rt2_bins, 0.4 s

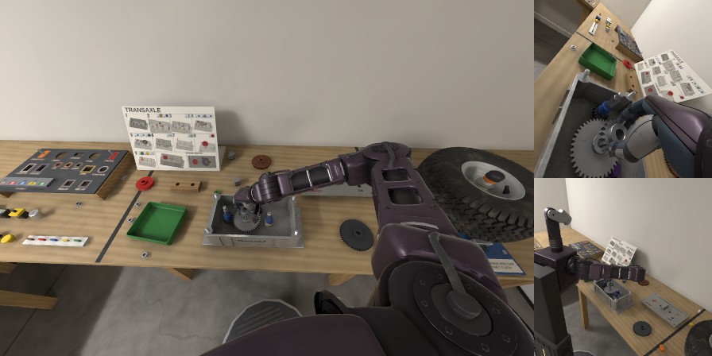R 445 -64 128, 1 0 -100, 78 62 1, 27, tips 13 19 104, 21 58 105, 5 59 104, -9 36 47, -18 36 43. Base. Head -20 50. Camera 124 -29 672, 60 -22 -77, -34 -94 0

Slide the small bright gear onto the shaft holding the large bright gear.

0 128 128 123 128 129 128 218 128 128 128 128 128 128 128 128 128 128 128 128 128 128 128 128 128 128 128 128
